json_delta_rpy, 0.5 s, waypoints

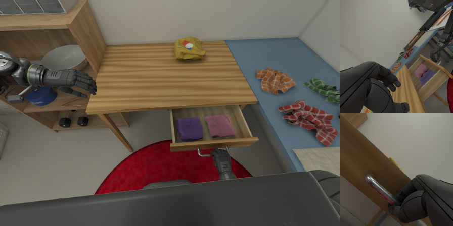R 278 -233 691, 66 -1 -75, 75 -1 66, 0, tips 13 37 103, 17 43 106, 4 39 103, -10 40 100, -23 51 91. L 450 246 983, 9 -43 -90, 5 90 -43, 31, tips 13 -18 104, 18 -61 105, 3 -61 105, -11 -61 102, -23 -63 91. Base. Head -6 57. Camera 118 -6 1332, 54 -5 -84, -10 -100 0

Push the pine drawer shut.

{"right": {"position": {"x": 18.4, "y": -0.7, "z": 1.4}, "rotation": {"roll": 0.1, "pitch": 0.0, "yaw": 0.0}, "thumb": {"thumb_x": 3.3, "thumb_y": 23.0, "thumb_z": -12.0}, "index": {"index_x": -1.0, "index_y": -16.9, "index_z": -8.5}, "middle": {"middle_x": -0.1, "middle_y": -2.5, "middle_z": -1.7}, "ring": {"ring_x": 0.0, "ring_y": -0.9, "ring_z": 0.0}, "little": {"little_x": 0.1, "little_y": -0.1, "little_z": 0.0}}, "left": {"position": {"x": 0.8, "y": 0.0, "z": -0.5}, "rotation": {"roll": 0.0, "pitch": 0.1, "yaw": 0.0}, "thumb": {"thumb_x": -0.1, "thumb_y": -0.1, "thumb_z": 0.0}, "index": {"index_x": 0.0, "index_y": 0.1, "index_z": 0.0}, "middle": {"middle_x": 0.0, "middle_y": 0.1, "middle_z": 0.0}, "ring": {"ring_x": 0.0, "ring_y": 0.6, "ring_z": -0.1}, "little": {"little_x": 0.0, "little_y": -0.1, "little_z": 0.0}}, "base": {"forward": 0.1, "left": 0.0, "turn_left": 0.0}, "head": {"pan": 0.0, "tilt": -0.1}}
